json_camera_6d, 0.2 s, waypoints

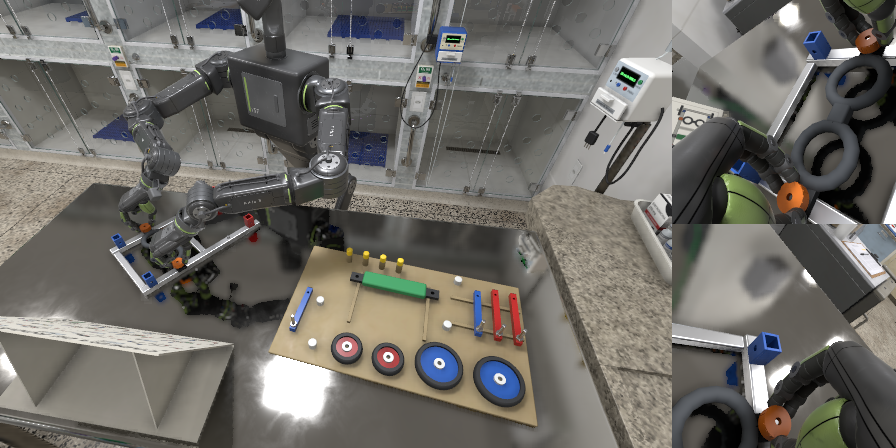R -552 5 983, -5 73 68, -97 13 -22, 15, tips 7 30 123, 23 60 125, 7 60 125, -10 43 56, -22 41 51. L -412 95 886, -5 73 68, 98 -9 17, 19, tips 15 -29 124, 24 -62 125, 5 -63 125, -10 -43 56, -22 -42 51. Base. Camera 725, 1 -73 -69
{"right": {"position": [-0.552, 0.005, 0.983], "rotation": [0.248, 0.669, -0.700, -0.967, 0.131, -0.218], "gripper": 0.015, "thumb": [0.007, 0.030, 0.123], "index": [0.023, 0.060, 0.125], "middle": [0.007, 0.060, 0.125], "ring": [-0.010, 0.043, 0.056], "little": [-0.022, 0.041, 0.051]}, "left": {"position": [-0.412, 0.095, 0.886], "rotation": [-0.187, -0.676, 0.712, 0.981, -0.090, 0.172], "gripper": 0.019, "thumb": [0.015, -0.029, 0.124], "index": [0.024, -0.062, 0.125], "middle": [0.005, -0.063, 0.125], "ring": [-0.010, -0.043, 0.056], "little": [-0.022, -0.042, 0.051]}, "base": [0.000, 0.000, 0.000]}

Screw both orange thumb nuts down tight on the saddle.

{"right": {"position": [-0.551, 0.007, 0.982], "rotation": [0.197, 0.676, -0.710, -0.979, 0.102, -0.174], "gripper": 0.000, "thumb": [0.029, 0.060, 0.111], "index": [0.021, 0.046, 0.119], "middle": [0.005, 0.044, 0.117], "ring": [-0.010, 0.043, 0.056], "little": [-0.021, 0.041, 0.051]}, "left": {"position": [-0.412, 0.097, 0.888], "rotation": [-0.187, -0.676, 0.713, 0.981, -0.093, 0.169], "gripper": 0.004, "thumb": [0.017, -0.050, 0.117], "index": [0.022, -0.054, 0.122], "middle": [0.005, -0.054, 0.121], "ring": [-0.010, -0.043, 0.056], "little": [-0.021, -0.041, 0.052]}, "base": [0.000, 0.000, 0.000]}
